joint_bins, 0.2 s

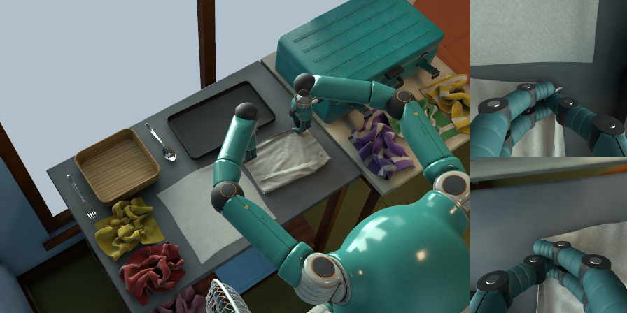R joints 111 44 -74 67 89 -90 -131, 623 -122 797, -2 -3 -100, -100 1 2, 0, tips 0 1 143, 12 -6 143, -12 -1 145. L joints 113 43 -76 67 -88 88 48, 623 102 798, -2 0 -100, 100 -1 -2, 0, tips 0 6 146, 12 -3 147, -12 -3 147. Torso joints 352. Base. Camera -211 707 2466, 43 -29 -85, -53 -85 2

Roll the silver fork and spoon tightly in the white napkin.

128 128 128 128 128 128 128 0 128 128 128 128 128 128 128 128 128 128 128 128 128 128 128 128 0 128 128 128 128 128 128 128 128 128 128 128 128 128
